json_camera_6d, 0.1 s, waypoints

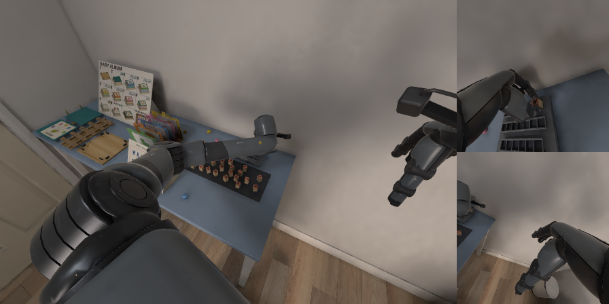R 294 37 297, 0 70 72, 65 -54 53, 96, tips 17 -13 122, 29 106 123, 6 107 125, -18 107 121. L 162 -29 835, 0 70 72, -13 71 -69, 2, tips 17 -34 123, 25 -60 124, 6 -45 63, -14 -43 57. Camera 621, 0 -70 -72
{"right": {"position": [0.294, 0.037, 0.297], "rotation": [-0.759, -0.466, 0.455, 0.651, -0.543, 0.530], "gripper": 0.096, "thumb": [0.017, -0.013, 0.122], "index": [0.029, 0.106, 0.123], "middle": [0.006, 0.107, 0.125], "ring": [-0.018, 0.107, 0.121]}, "left": {"position": [0.162, -0.029, 0.835], "rotation": [0.991, 0.098, -0.092, -0.134, 0.712, -0.689], "gripper": 0.002, "thumb": [0.017, -0.034, 0.123], "index": [0.025, -0.060, 0.124], "middle": [0.006, -0.045, 0.063], "ring": [-0.014, -0.043, 0.057]}}

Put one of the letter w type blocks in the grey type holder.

{"right": {"position": [0.294, 0.037, 0.297], "rotation": [-0.759, -0.466, 0.455, 0.651, -0.543, 0.530], "gripper": 0.096, "thumb": [0.017, -0.013, 0.122], "index": [0.029, 0.106, 0.124], "middle": [0.006, 0.107, 0.125], "ring": [-0.018, 0.107, 0.121]}, "left": {"position": [0.161, -0.027, 0.837], "rotation": [0.991, 0.098, -0.092, -0.134, 0.712, -0.689], "gripper": 0.000, "thumb": [0.019, -0.044, 0.120], "index": [0.024, -0.049, 0.121], "middle": [0.006, -0.045, 0.064], "ring": [-0.013, -0.042, 0.057]}}
